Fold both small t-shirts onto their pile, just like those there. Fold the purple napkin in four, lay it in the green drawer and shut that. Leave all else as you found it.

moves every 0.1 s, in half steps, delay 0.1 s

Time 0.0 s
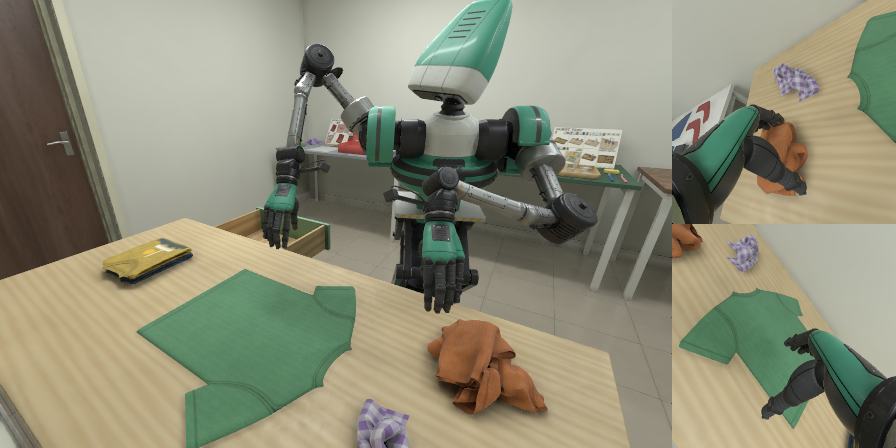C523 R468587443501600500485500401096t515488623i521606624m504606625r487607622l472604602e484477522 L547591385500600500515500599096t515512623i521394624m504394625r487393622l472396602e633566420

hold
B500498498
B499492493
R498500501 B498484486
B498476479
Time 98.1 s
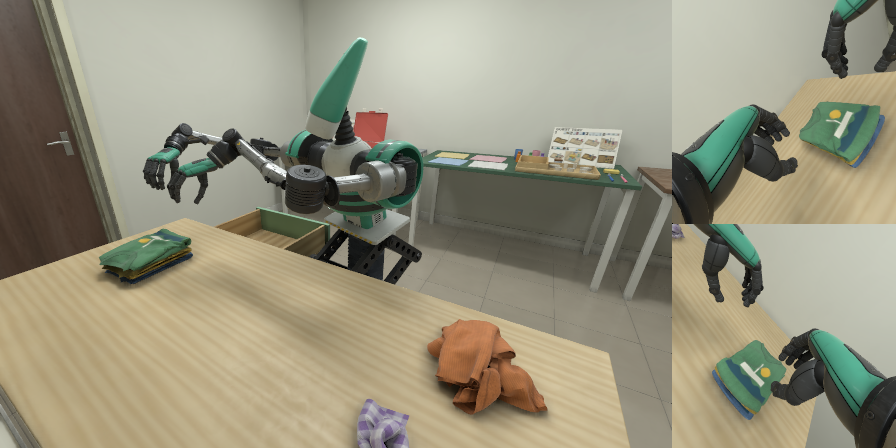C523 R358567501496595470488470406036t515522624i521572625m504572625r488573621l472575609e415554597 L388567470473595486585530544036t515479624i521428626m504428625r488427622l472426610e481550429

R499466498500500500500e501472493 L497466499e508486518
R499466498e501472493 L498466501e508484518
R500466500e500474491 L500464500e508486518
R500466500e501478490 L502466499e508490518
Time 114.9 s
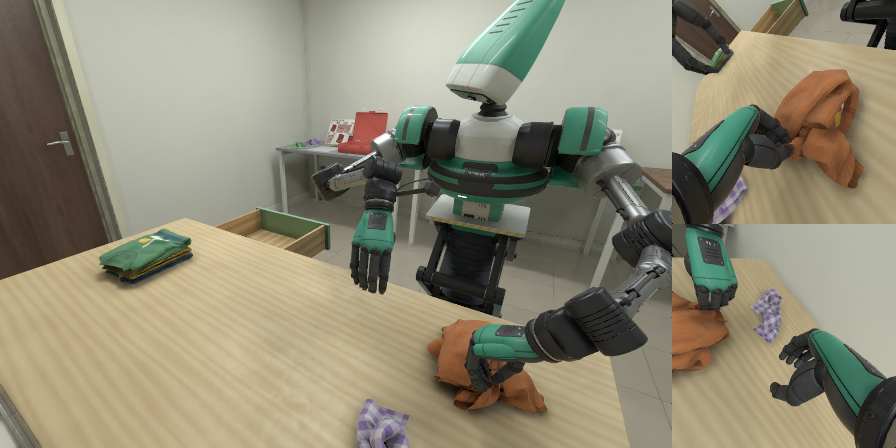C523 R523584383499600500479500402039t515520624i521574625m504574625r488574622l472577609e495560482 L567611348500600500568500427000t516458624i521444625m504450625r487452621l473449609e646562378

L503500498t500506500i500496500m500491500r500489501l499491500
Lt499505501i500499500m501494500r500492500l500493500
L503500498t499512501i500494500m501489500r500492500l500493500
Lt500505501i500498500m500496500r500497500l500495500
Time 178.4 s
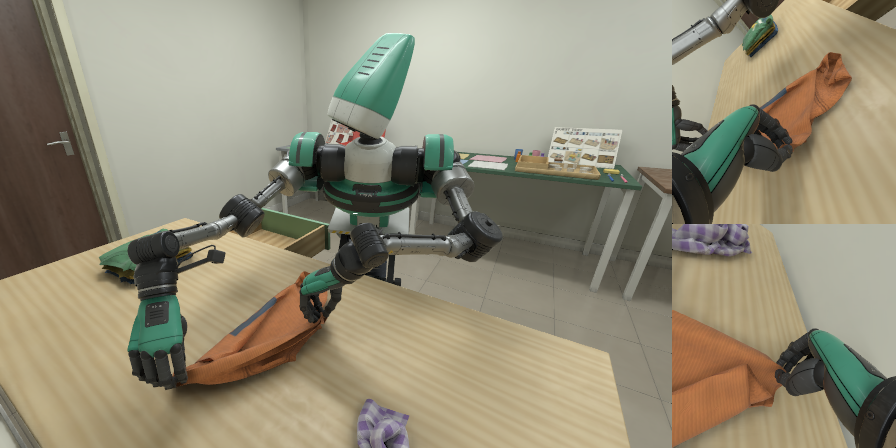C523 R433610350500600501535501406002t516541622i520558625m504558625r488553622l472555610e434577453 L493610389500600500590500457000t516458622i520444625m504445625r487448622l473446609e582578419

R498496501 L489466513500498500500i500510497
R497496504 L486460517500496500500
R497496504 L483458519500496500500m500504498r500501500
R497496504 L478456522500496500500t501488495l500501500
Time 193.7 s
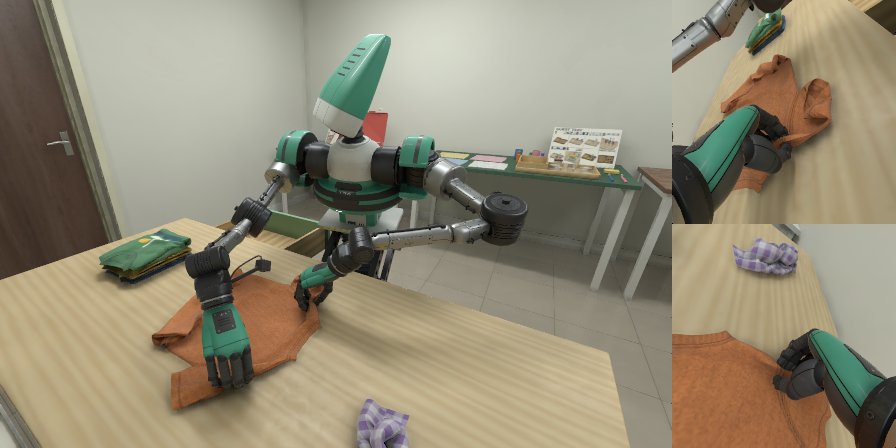C523 R455621360499600500550500413013t515532624i521561625m504558625r488559622l472560609e437582463 L486622415493600502597507476000t516456620i521441624m504440624r487440621l472438610e594565416

R498506501t500502500i500499500r500499500 Lt501494498i499506498m500503499
Rt500506498i500497499m500497499r500495500l500495500 Lt501493497i499507498m500504499r500503500l500503500
Rt501514495i500493497m500494498r500494500 Lt501492497
Rt502518494i500491497m500494498l500496500 Ll500502500
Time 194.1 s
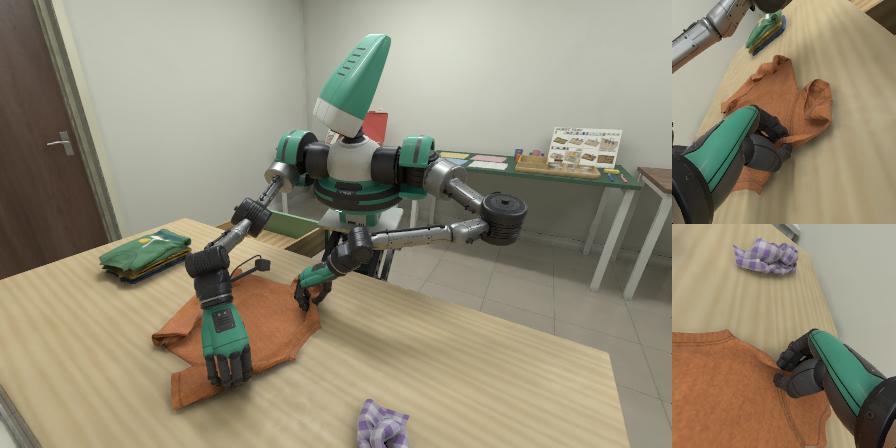C523 R455621361499600500550500413007t515535624i521558625m504557625r488556622l472558609e437582463 L485622416493600502597507476000t516456620i521441624m504442624r487443621l473441610e594565416

Li500508497r500501500
Rl500499500 Lm500503499r500501500
Rt501513495i499492498m501496499r500499500l500498500 Lt501491497
Ri499492497m501495498
Rt501514494i499491497r500498500 Lr500501500l500501500
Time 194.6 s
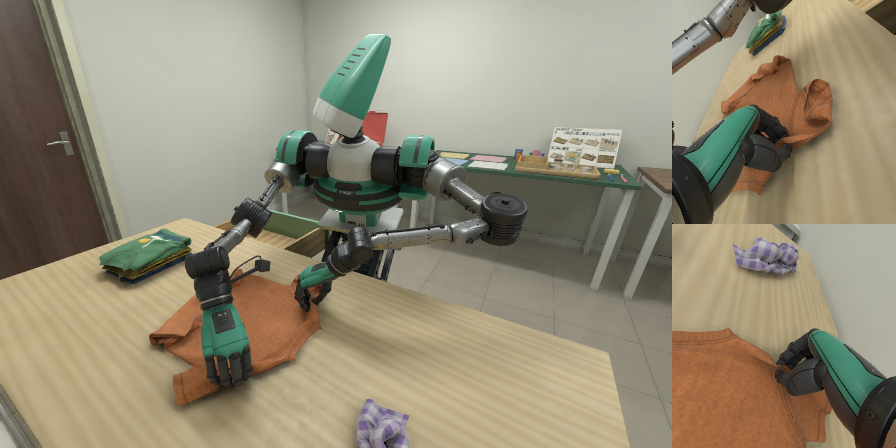C523 R455622361500600500550500413000t516541623i521555625m504553625r488551622l472553609e437582463 L485622415493600502597507476000t516456621i521441624m504443624r487445621l473443610e594565416

Rm500495498l500499500 Li499509497m501504499
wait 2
Lt501490496i500510497r500501500
Rt501515494
Ll500501500
Ri500491497
R498502501l500499500 L500500500m500504499
R497494502499500498500r500499500 L499492503
R497486502496500497500m500495498 L499484503501500502500
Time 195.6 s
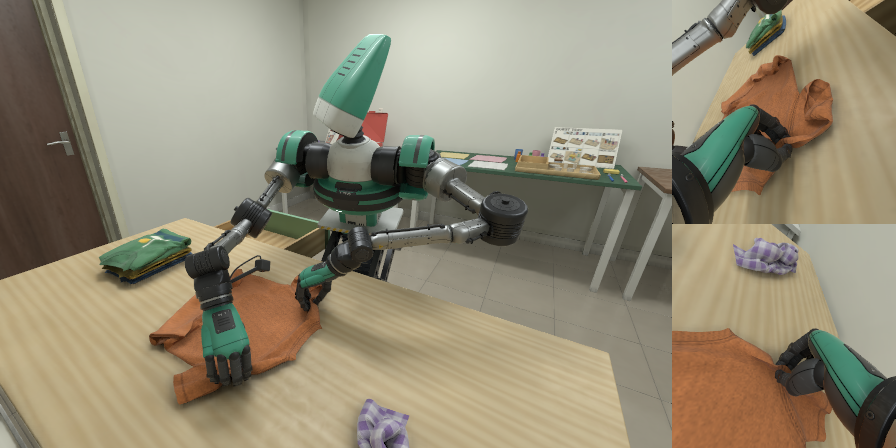C523 R455622361500600500550500413000t516541623i521555625m504553625r488550622l472551609e437582463 L485622415493600502597507476000t516456621i521442625m504444625r487447621l472445609e594565416

R495478503496500497500 L497476504t501489496i499510497r500501500
R494472506496502497500i499490496m501495498 L496472505499500503500m500504498
R492466507495502498500m501495498e480498509 L494468506500500504500l500501500
R491466508494500497500 L494466506t501488495i500511496m500505498r500501500
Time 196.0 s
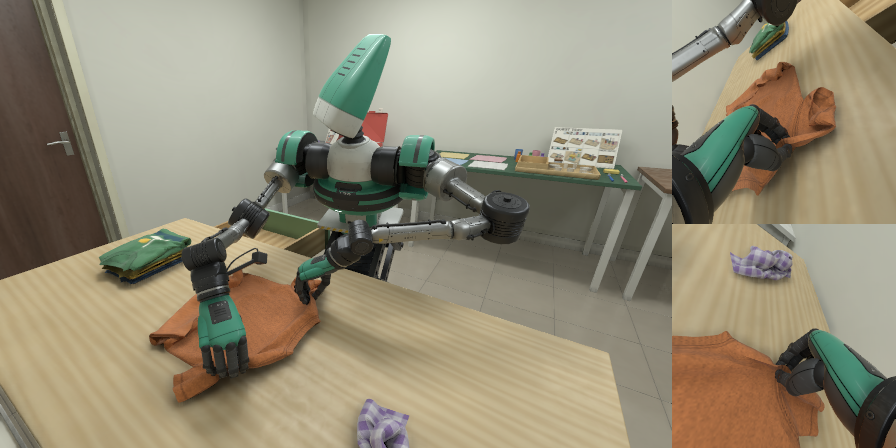C523 R454618361501600497550497413000t516541623i521555625m504552625r488549622l472551609e435583465 L485617416492600502597508476000t516456622i520442625m504444625r487447621l472445609e594564416

R489462509495500496500 L491464508502500503500
R487462510495502496500 L487460510
R485456511494502497500 L487456510499500503500l500501500
R482452513494502497500 L485452511500500504500
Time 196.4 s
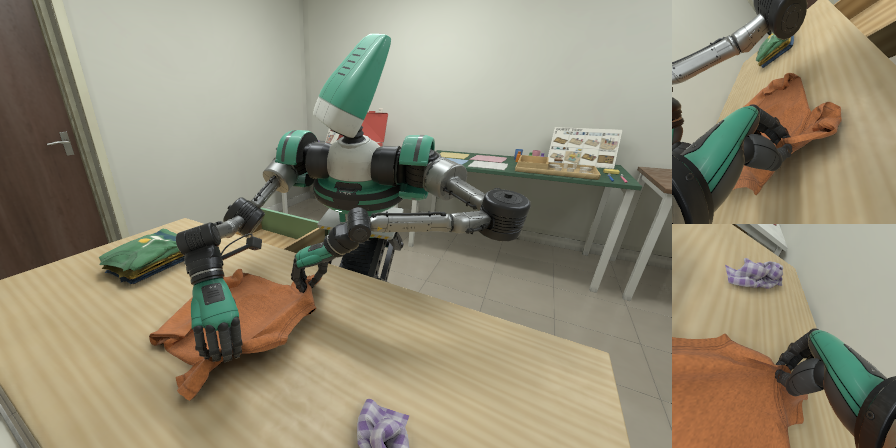C523 R452610363504600493549492413000t516541623i520555625m504552625r488549622l472551609e430583467 L483610418489599503597511476000t516456622i521442625m504445625r487448621l472446609e594562415

R480448513494502497500 L485450513
R478446514494502497500 L483446514502500503500
R478442517493502495500 L479442516501500506500e486478492
R474436519490502494500 L478438517502500508500e486476492
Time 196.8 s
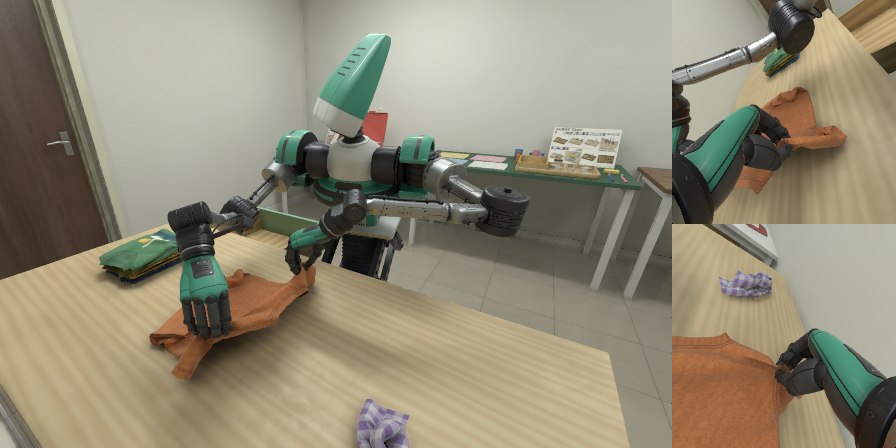C523 R447597366506599487547486413000t516541623i520555625m504552625r488549622l472551609e426583470 L479597421486599503596514477000t516456622i521442625m504445625r487448621l472447609e592559414

R469430522487500493500 L472430520503500510500e482478492
R462424526486502492500 L469424522503500510500
R456418532486502492500 L464418525504500511500
R452416534486502492500 L459416530502500512500
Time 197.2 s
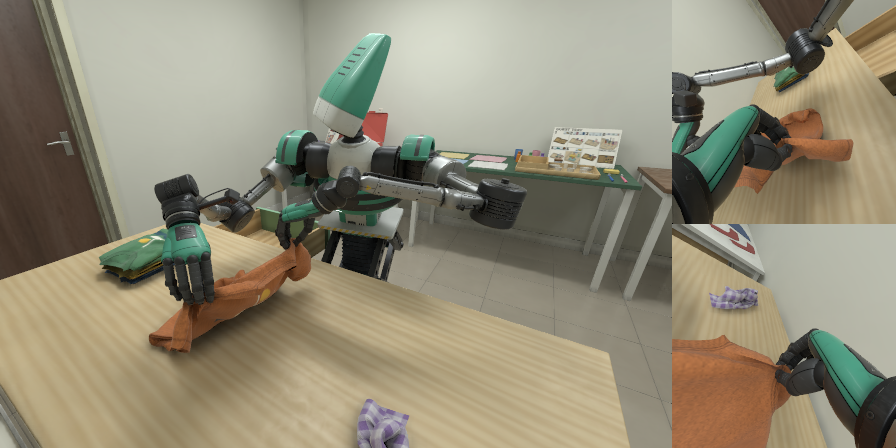C523 R440582371511597477545475414000t516541623i520555625m504552625r488549622l472551609e420582474 L472581425479598505595522477000t516456622i521442625m504445625r487448621l472447609e588554412

R451412535483502491500 L454414533502500512500
R449414536483502491500 L452414534504500511500e455464489
R447418537484502493500 L454416533504500511500
R449420536484502493500 L454420533502500512500
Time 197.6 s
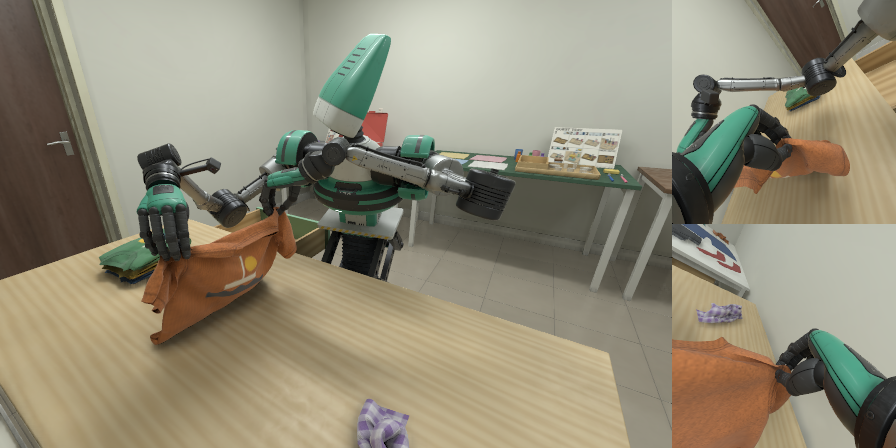C523 R429563378517592465541462417000t516541623i520555625m504552625r488549622l472551609e414580478 L462563432471595508593530477000t516456622i521442625m504445625r487448621l472447609e579548410

R451424535484502493500 L453424531502500512500
R450428537484500493500 L454428533502500512500
R448430538484500493500 L454430533502500512500e455466502
R447432537483502491500 L452432534502500512500e455464505
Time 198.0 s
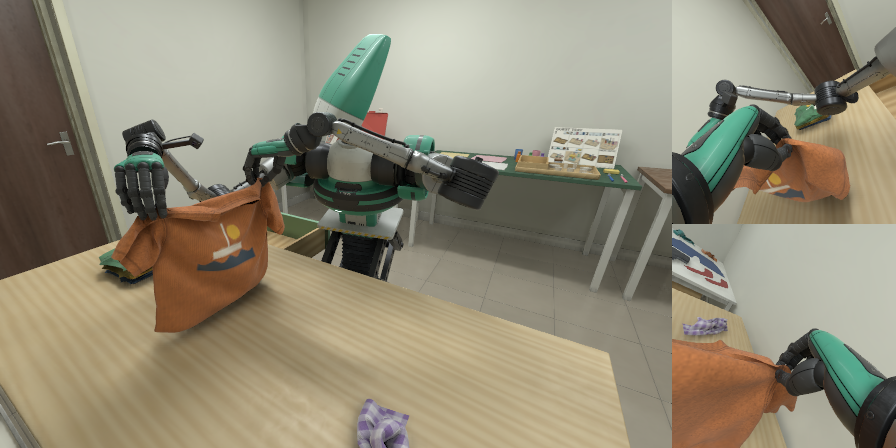C523 R418547385521586455538450422000t516541623i520555625m504552625r488549622l472551609e409577482 L451546439463592510590539478000t516456622i521442625m504445625r487448621l472447609e568542409

R449436536483502491500 L452436534502500512500e456468507
R451440535484502493500 L454440533502500512500
R452444534484502493500 L457444529502500512500
R456450532487502493500 L460450527502498512500
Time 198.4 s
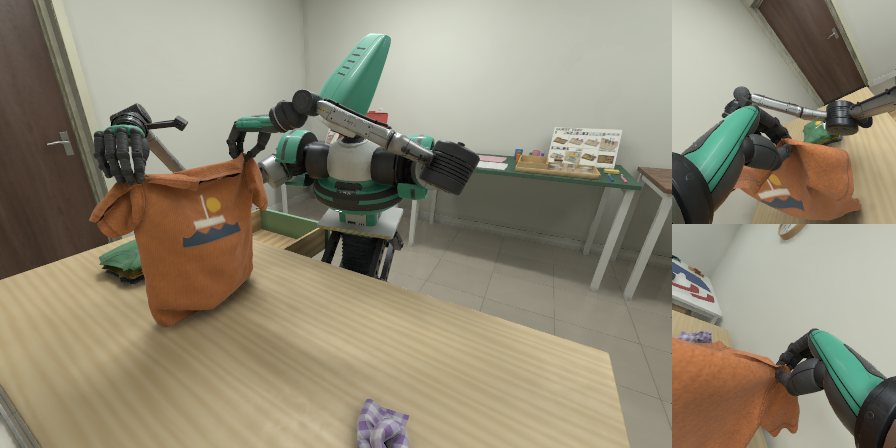C523 R407533393526579444534438429000t516541623i520555625m504552625r488549622l472551609e406574485 L441533446455589511586547478000t516456622i521442625m504445625r487448621l472447609e558534410

R461458529487502493500 L462456526502498512500
R466462526488502495500 L466460526503500510500
R467466523494502497500 L471464521502500508500
R471466521496502497500 L472468520501500506500
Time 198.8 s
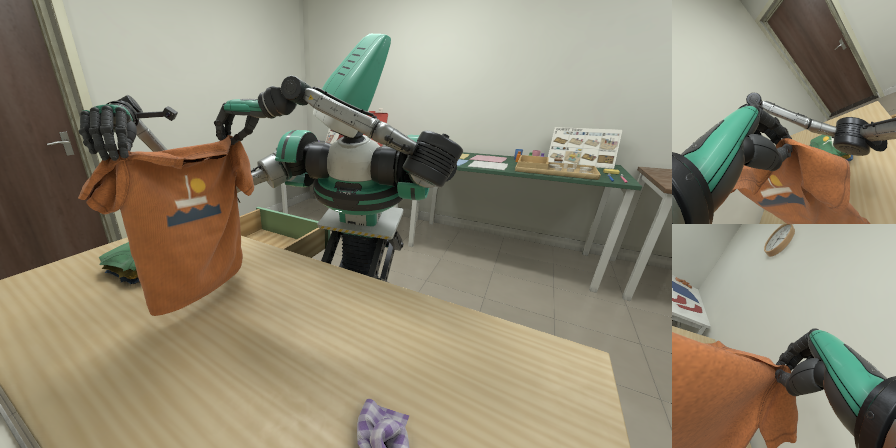C523 R399523398528572437530431434000t516541623i520555625m504552625r488549622l472551609e403571487 L433523452449585513582553480000t516456622i521442625m504445625r487448621l472447609e550530413

R474470519495500498500 L474472519500500504500
R474474519495500498500 L476474518500500504500e477480513
R476476518496502497500 L477476515501500506500e481484511
R478478514496502497500 L478478514e484486512
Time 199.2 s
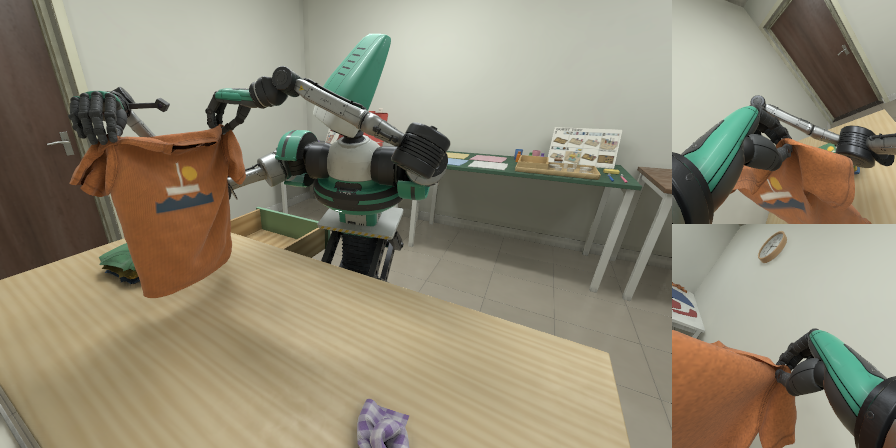C523 R393517402529570435528428436000t516541623i520555625m504552625r488549622l472551609e402567487 L427517456446583513580556480000t516456622i521442625m504445625r487448621l472447609e544526415

R482482513 L483480514502500503500e481490511
R482484513497500499500 L485484513501500506500e488494507
R485486511496500500500 L485488511
R488486511495502498500 L486488508500498504500
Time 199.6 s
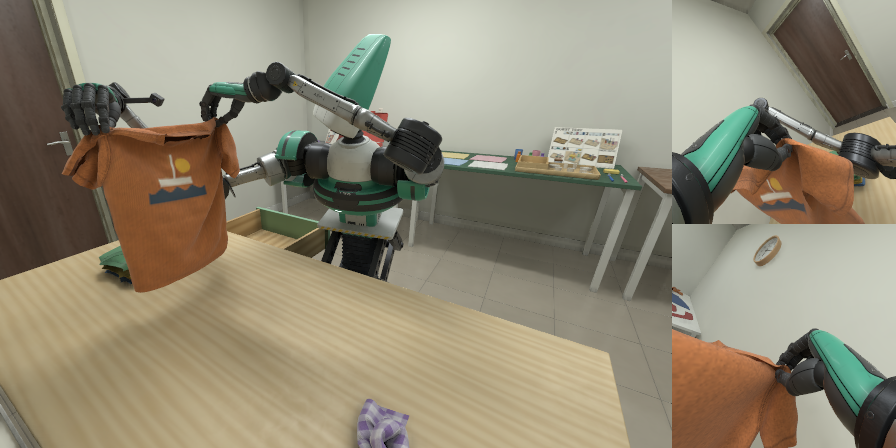C523 R388513405529568433527427438000t516541623i520555625m504552625r488549622l472551609e400565488 L422513459443581514578559480000t516456622i521442625m504445625r487448621l472447609e540524418

R490492510 L489492509
R491494508497500499500 L491492509502500503500
R495496503
hold
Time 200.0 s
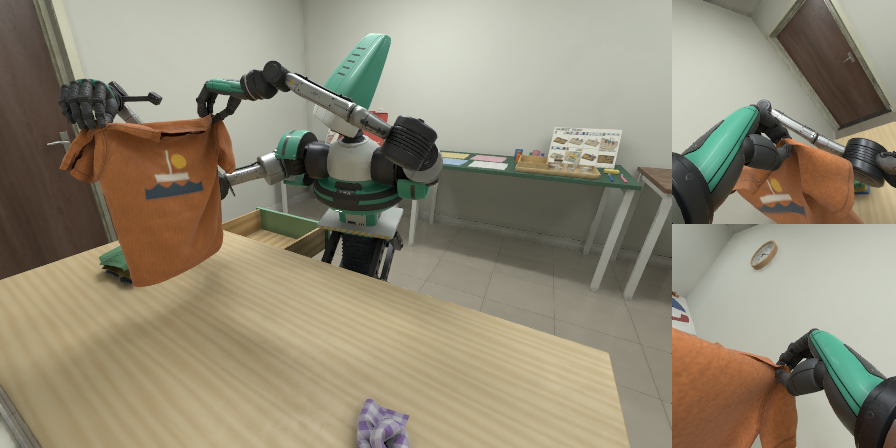C523 R386512407530566431526425440000t516541623i520555625m504552625r488549622l472551609e400564489 L420512460441579515577561481000t516456622i521442625m504445625r487448621l472447609e538523419

hold
hold
hold
hold
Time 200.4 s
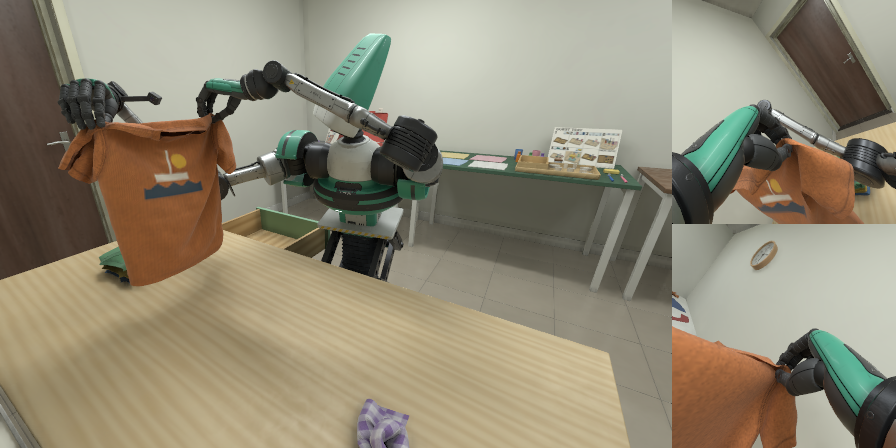C523 R386512407530566431526425440000t516541623i520555625m504552625r488549622l472551609e400564489 L420511460441579515577561481000t516456622i521442625m504445625r487448621l472447609e538523419

hold
hold
hold
hold
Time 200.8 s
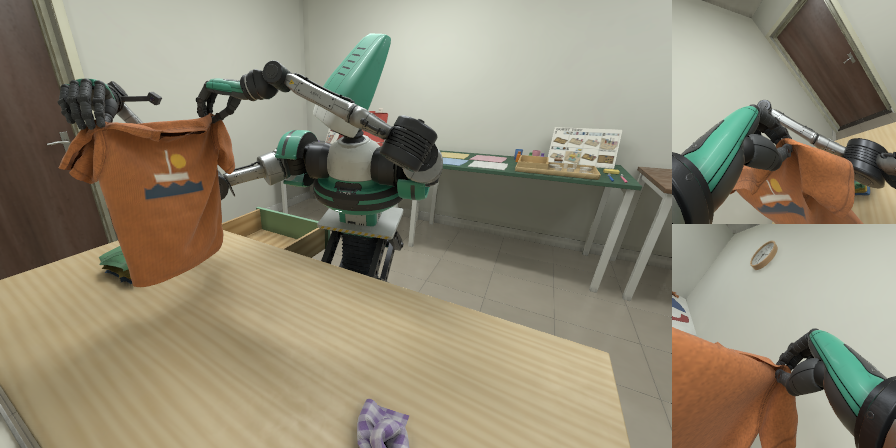C523 R386512407530566431526425440000t516541623i520555625m504552625r488549622l472551609e400564489 L420512460441579515577561481000t516456622i521442625m504445625r487448621l472447609e538523419

hold
hold
hold
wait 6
R500520500502500499500 L502520499499500498500
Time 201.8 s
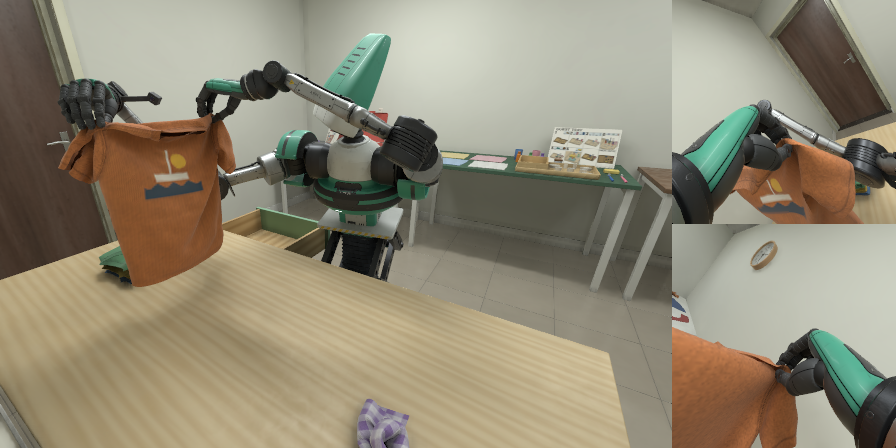C523 R386512407530566431526425440000t516541623i520555625m504552625r488549622l472551609e400564489 L420512460441579515577561481000t516456622i521442625m504445625r487448621l472447609e538523419

R502542499504500500500 L502542499
R505548497505500502500 L503548498499502498500
R507542496505500502500 L507544496498502497500
R514536492507498501500 L516538491500500496500
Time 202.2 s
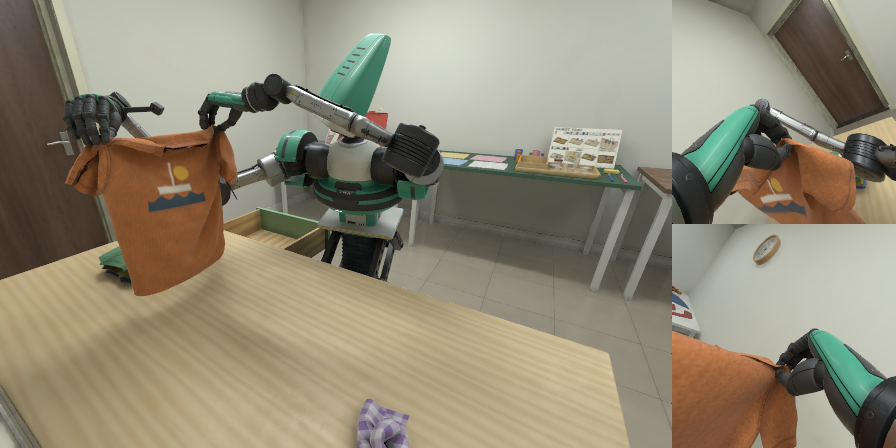C523 R387520406529568433526427437000t516541623i520555625m504552625r488549622l472551609e400568490 L421520460442580515578560480000t516456622i521442625m504445625r487448621l472447609e539526417

R523534485509498500500 L524534489500500496500
R532530480510500501500 L531530482497502495500
R537528477510500501500 L536528478497502495500e533514486
R539526476510498501500 L537528477499502494500e536512487
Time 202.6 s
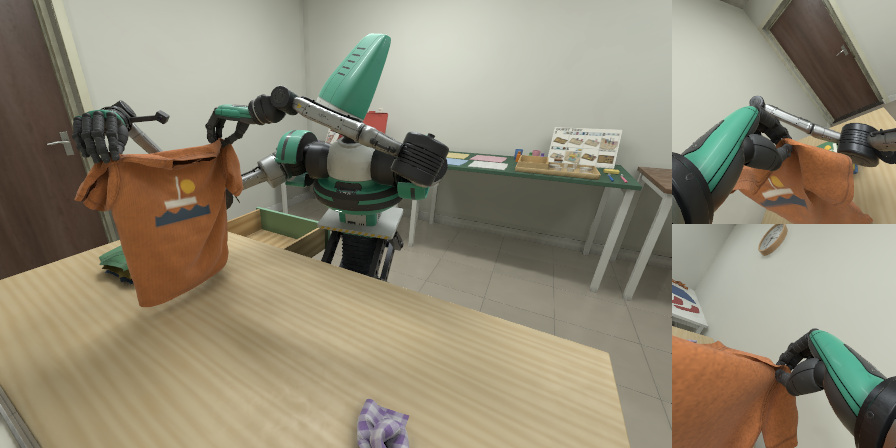C523 R392527403529572437527431433000t516541623i520555625m504552625r488549622l472551609e402573491 L426527456445582514580557479000t516456622i521442625m504445625r487448621l472447609e544530414

R537526477509498500500 L537528479499502494500
R539526476509498500500 L538526478499502494500
R538524474510500501500 L539522476
R543524474510500501500 L541524475500502496500
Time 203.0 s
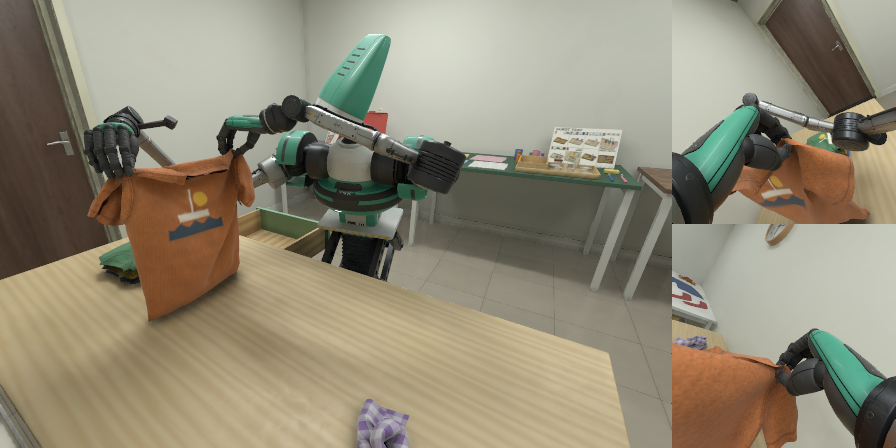C523 R400534398530577443528436428000t516541623i520555625m504552625r488549622l472551609e403575489 L434533451448584513582553478000t516456622i521442625m504445625r487448621l472447609e552534411

R543522474510498501500 L544524476499502494500
R543524474509498500500 L542526477499502494500
R541526475509500500500 L539526476499502494500e541514495
R540528473510500501500 L539528476499502494500
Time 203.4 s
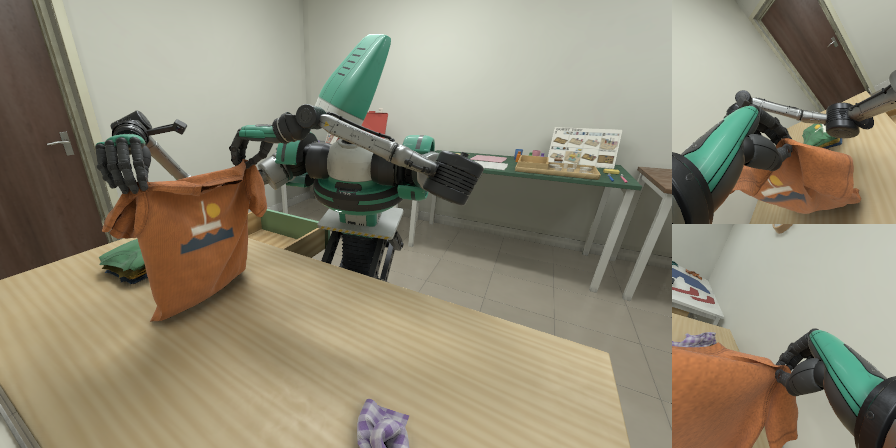C523 R409539392530581449529442424000t516541623i520555625m504552625r488549622l472551609e406576486 L443539446451586514583550476000t516456622i521442625m504445625r487448621l472447609e560539409

R538528474510500501500 L537528477497502495500
R539530476507498501500 L537530477497502495500
R537532477507498501500 L537532479
R536534478509500500500 L537534479500500496500
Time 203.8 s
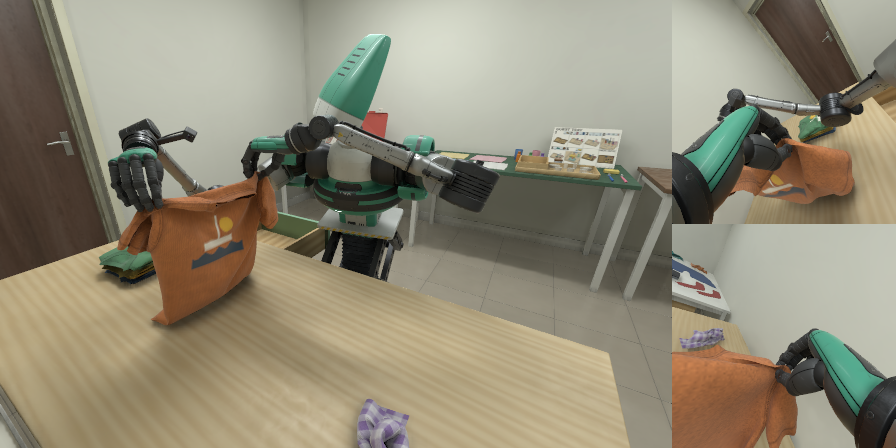C523 R418546387530584455530447421000t516541623i520555625m504552625r488549622l472551609e408578483 L452546440455588512584547475000t516456622i521442625m504445625r487448621l472447609e569543409

R536534478510500501500 L536534478499502494500
R536534478508500502500 L536534478499502494500
R536534478507500501500 L534534479500502496500
R537536477509500500500 L534536479500502496500
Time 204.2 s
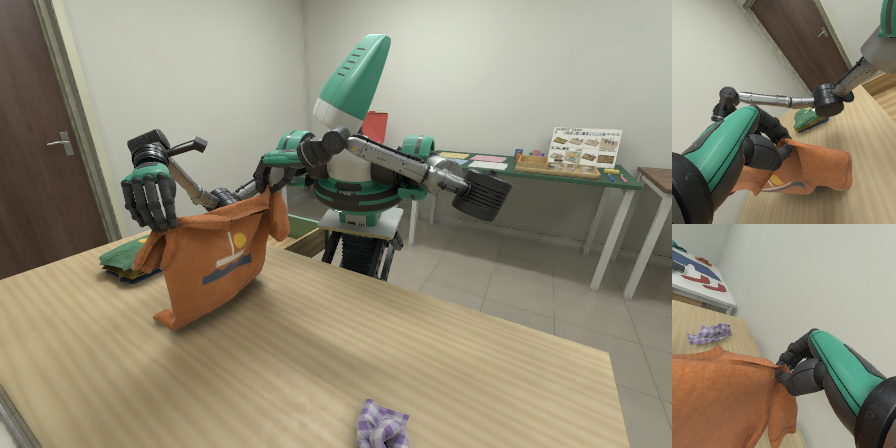C523 R426554382529587461530453417000t516541623i520555625m504552625r488549622l472551609e411580481 L460554436458590512586544474000t516456622i521442625m504445625r487448621l472447609e577549409

R536534478507498501500 L535536480499500494500e537512509
R536534478507498501500 L537534479499500494500e538510511
R534536479507500501500 L534534479e536514512
R536538478507500501500 L534536479498502497500
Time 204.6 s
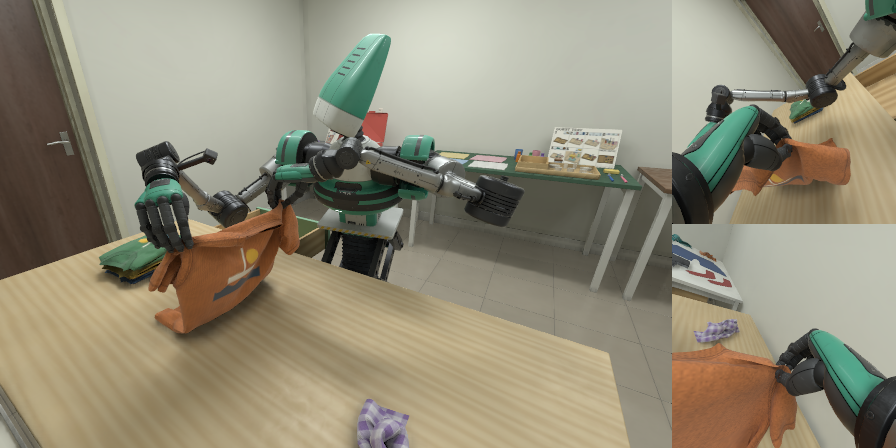C523 R433562377529590467531458415000t516541623i520555625m504552625r488549622l472551609e415581478 L467562431461591512587541473000t516456622i521442625m504445625r487448621l472447609e585552411

R536536478507500501500 L534536479498502497500
R536536478507500501500 L534536479500502496500
R534536479507500501500 L535538480500502496500
R534538479507500501500 L535538480499500494500
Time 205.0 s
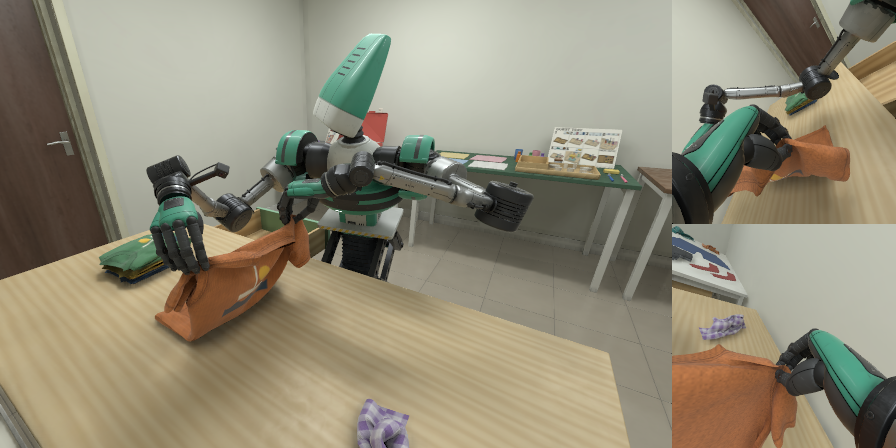C523 R441570372529591472532463413000t516541623i520555625m504552625r488549622l472551609e418583476 L475570426463592511588538472000t517456622i521442625m504445624r487448621l472447609e592556414

R534538479507498501500 L533536481
R532536480507500501500 L532536480498502497500
R532538480507500501500 L532538480498502497500
R532538480507500501500 L532538480500502496500
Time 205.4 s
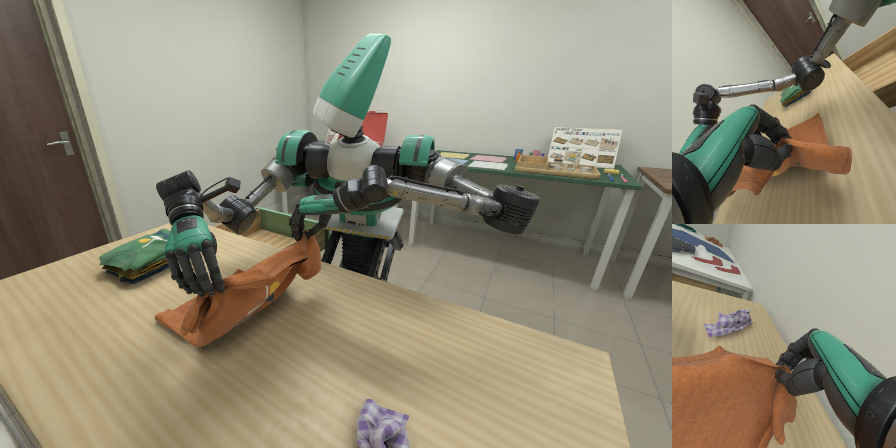C523 R448578368529593477532468411000t516541623i520555625m504552625r488549622l472551609e423583473 L482578422466593511589536471000t517456622i521442625m504445624r487448621l472447609e599560417

R532538480508500502500 L530538481499502494500
R532536480508500502500 L530538481
R532538480507498501500e511492487 L531538482498500497500
R530538481507498501500e505486488 L531538482499500494500e521500513
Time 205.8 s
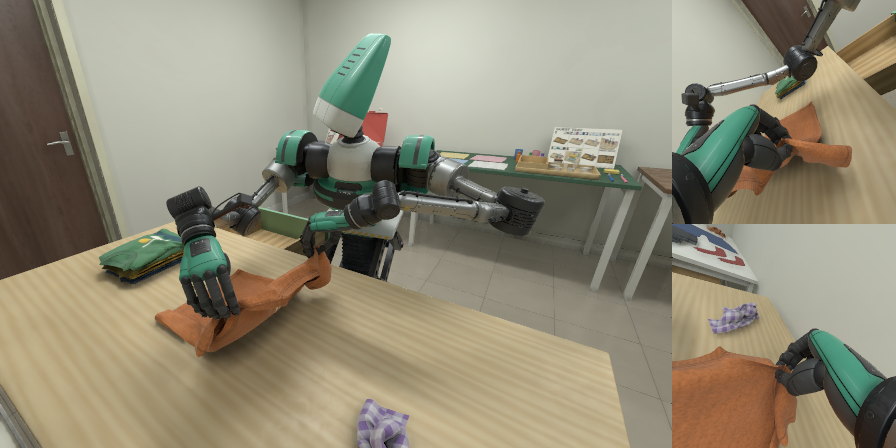C523 R455587364528595484533474409000t516541623i520555625m504552625r488549622l472551609e427583469 L489587417469595510590533470000t517456622i521442625m504445624r487448621l472447609e604562421

R529538482507500501500e513488486 L529538482499502494500e518498511
R529536482507500501500e522492483 L527538483498502497500
R529538482507500501500e526494481 L530540483498502497500
R529538482507500501500e526492481 L528538484499502494500
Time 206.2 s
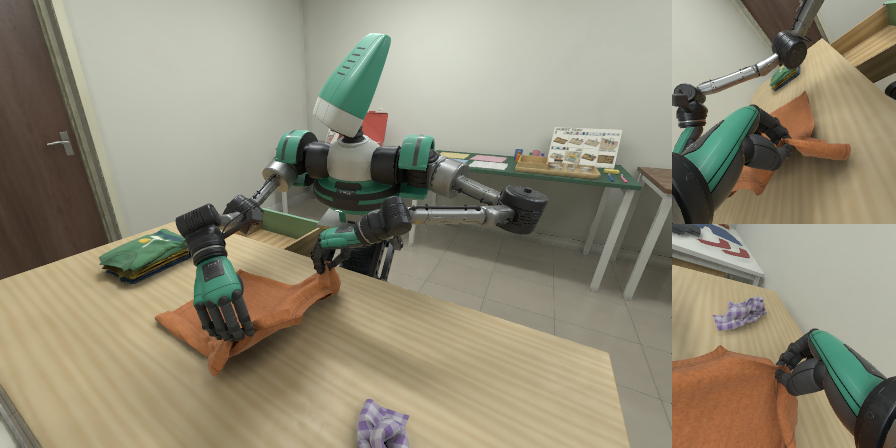C523 R462596360528596490534480408000t516541623i520555625m504552625r488549622l472551609e430581466 L495596413472596509590529468000t517456622i521442625m504445624r487448621l472447609e608562424

R529536482509500500500e529490479 L527536483
R527536483510500501500 L525536484498500497500
R525536484508500502500 L524536486497500495500
R516520491 L516520491
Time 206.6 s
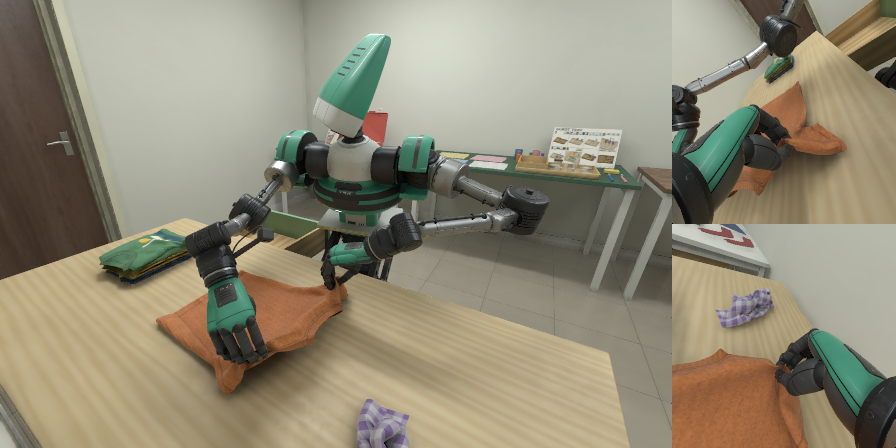C523 R468604356527596497534487407000t516541623i520555625m504552625r488549622l472551609e437579462 L501604410476597509591526467000t517456622i521442625m504445624r487448621l472447609e611564426

L505506497
R500500500500500500500
R500498500
hold
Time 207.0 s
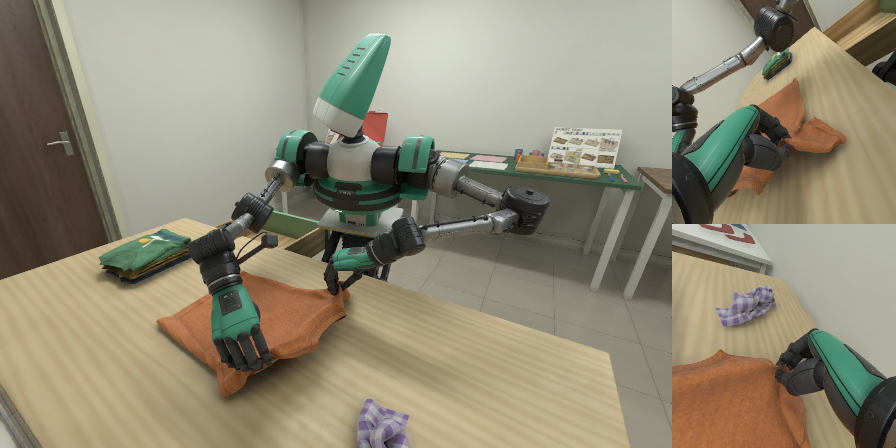C523 R469606355527596498534488407000t516541623i520555625m504552625r488549622l472551609e439578460 L503606409477597508591524467000t517456622i521442625m504445624r487448621l472447609e611564427

hold
hold
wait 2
R505506497 L507506496
R512512493 L514512492
